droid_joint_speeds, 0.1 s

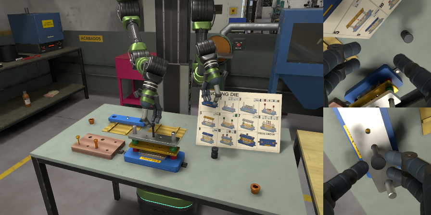R joints -34 46 58 -25 -82 -130, 654 122 1076, -11 4 -99, -95 30 12, 21, tips 0 -19 145, 12 18 146, -12 19 146. L joints 13 5 132 -18 -99 -161, 462 340 1123, 0 0 -100, 77 64 0, 41, tips 0 29 145, 12 -28 146, -12 -29 147. Torso joints 754. Base. Camera 1504 453 1540, -87 -29 -40, -31 95 -2

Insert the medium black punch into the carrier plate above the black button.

[0.01, -0.01, 0.04, 0.01, -0.03, -0.03, 0.88, 0.000, 0.036, 0.000, 0.000, -0.038, 0.000, 0.000, -0.030, 0.001, 0.00, 0.00, 0.00, 0.00, 0.00, 0.00, 0.68, 0.000, 0.000, 0.000, 0.000, 0.000, 0.000, 0.000, 0.000, 0.000, 0.000, 0.000, 0.000, 0.00]
